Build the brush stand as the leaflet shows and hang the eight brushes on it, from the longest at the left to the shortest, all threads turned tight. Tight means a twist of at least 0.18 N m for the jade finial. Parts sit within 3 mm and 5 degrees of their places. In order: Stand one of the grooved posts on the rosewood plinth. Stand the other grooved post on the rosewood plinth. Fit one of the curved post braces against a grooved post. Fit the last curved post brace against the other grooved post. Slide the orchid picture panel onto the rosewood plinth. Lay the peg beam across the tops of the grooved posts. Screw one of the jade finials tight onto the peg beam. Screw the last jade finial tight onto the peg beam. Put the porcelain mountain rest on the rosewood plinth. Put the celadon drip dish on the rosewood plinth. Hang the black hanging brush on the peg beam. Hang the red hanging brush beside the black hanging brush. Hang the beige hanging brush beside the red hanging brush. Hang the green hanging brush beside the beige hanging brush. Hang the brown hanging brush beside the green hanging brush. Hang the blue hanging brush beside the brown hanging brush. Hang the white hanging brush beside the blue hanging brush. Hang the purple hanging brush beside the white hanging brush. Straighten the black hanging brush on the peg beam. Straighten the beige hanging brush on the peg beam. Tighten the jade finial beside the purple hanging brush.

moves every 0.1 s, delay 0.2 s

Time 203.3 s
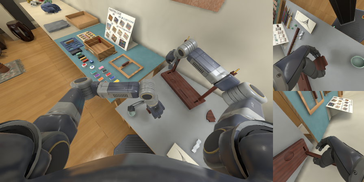C558 R569620383549586515441520578032t515523624i524570625m507571625r490540566l479539559e605582294 L525638304498587549440460569055t515490624i524419625m506419625r490457556l478458551e439594312 E500557

R472493474483507503500 L501490515509485496500
R470494472483507502500 L501489514509485496500
R466495470483507501500 L501489514510485496500
R463494469483507500500e476491519 L501490514510485497500
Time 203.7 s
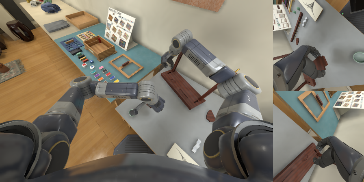C558 R557617371545589488447537576032t515523624i524570625m507571625r490540566l479539559e599578301 L526633312490580560423456547055t515490624i524419625m506419625r490457556l478458551e439593313 E500557

R461495468483508500500e474493518 L501490514509485497500
R460496467483508499500e471497517 L501490515509485496500
R461496467483507499500e471495516 L501490515510485496500
R462495468484507499500e475487514 L501490514509485497500
